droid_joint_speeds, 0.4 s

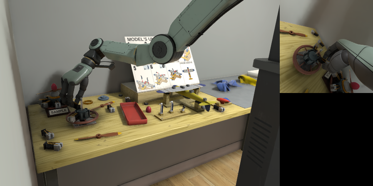R joints -40 36 56 45 -87 -98, 460 512 878, 4 21 -98, -70 70 12, 15, tips 19 41 148, 31 74 149, 8 75 150, -14 52 68. Torso joints 706. Camera -414 446 1196, 92 -23 -31, -24 -97 2

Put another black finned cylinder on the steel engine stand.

[0.00, -0.06, 0.03, 0.01, 0.10, -0.10, 1.00, 0.000, 0.000, 0.000, 0.000, 0.000, 0.000, 0.000, 0.000, 0.000, 0.000, 0.000, 0.000, 0.000]
